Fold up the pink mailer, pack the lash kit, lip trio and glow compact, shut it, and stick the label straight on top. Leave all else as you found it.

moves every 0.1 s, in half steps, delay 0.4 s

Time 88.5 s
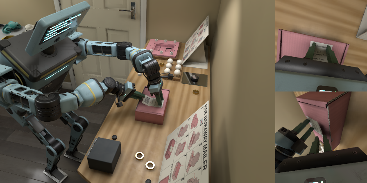C537 R503688490583551523445582515014e406648421 L529693483530595491474499403036e477652556

R467468446500500500507 L436494519
R468468444 L451510515
R472472449500500500508 L484520506
R484482467 L498520499
R495496489 L500514500
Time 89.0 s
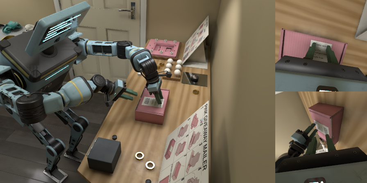C537 R492680477582553522444582514030e395640409 L527691484533594491475500403036e478651559

R500500500 L500508500
Re502494504 L502506501
L502492501
L496480502
L463480508
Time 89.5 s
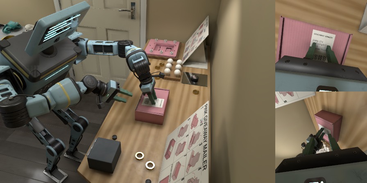C537 R486674467582552522444582514045e386637401 L520694486534594491475500403036e479653564

L434496515
L451510515
L482520505
L500520500
L501516498
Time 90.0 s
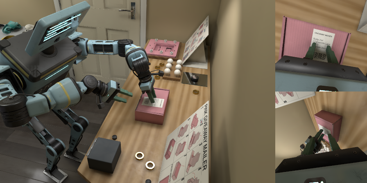C537 R486674467582552522444582514045e386637401 L517691486534594491475500403036e479651565

R500500500
L500504500
L500484500
L503460507
L505450535
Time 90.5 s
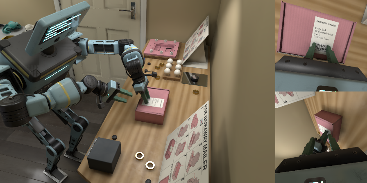C537 R486674467582552522444582514045e386637401 L511694488534594491475500403036e479653569

L507460568
L509466582
L508468583
L508472583
L508476586
